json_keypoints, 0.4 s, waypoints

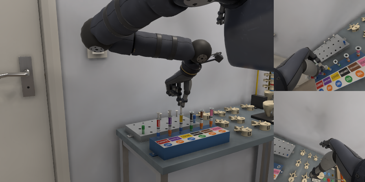R 530 -205 438, 0 0 -100, 100 0 0, 96, tips 15 -12 123, 21 106 124, 4 106 125, -13 107 122, -28 104 102. L 437 54 137, 3 -1 -100, -99 -17 -3, 0, tips 15 -35 124, 17 -54 126, 7 -44 66, -10 -42 59, -22 -41 54. Camera -328 466 367, 93 -30 -21, -31 -95 -2
{"right": {"points": [529.6, -205.2, 557.8, 471.6, -205.1, 437.8, 587.6, -205.2, 437.8], "thumb": [14.9, -12.0, 123.1], "index": [21.1, 105.6, 124.2], "middle": [3.9, 106.3, 125.3], "ring": [-12.6, 106.7, 121.6], "little": [-28.1, 104.4, 102.2]}, "left": {"points": [433.6, 55.3, 257.2, 427.5, 52.3, 136.9, 447.2, 55.7, 137.5], "thumb": [15.4, -35.3, 124.2], "index": [16.5, -54.0, 125.8], "middle": [6.6, -44.1, 66.1], "ring": [-10.4, -41.8, 59.4], "little": [-21.6, -40.8, 53.7]}}

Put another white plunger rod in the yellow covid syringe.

{"right": {"points": [529.6, -205.5, 557.7, 471.6, -205.4, 437.7, 587.6, -205.4, 437.7]}, "left": {"points": [434.1, 54.9, 249.5, 427.7, 52.2, 129.3, 447.4, 55.6, 129.8], "thumb": [16.1, -40.9, 122.7], "index": [17.4, -48.1, 123.9], "middle": [6.6, -44.2, 66.1], "ring": [-10.6, -42.0, 59.2], "little": [-21.1, -40.8, 53.6]}}
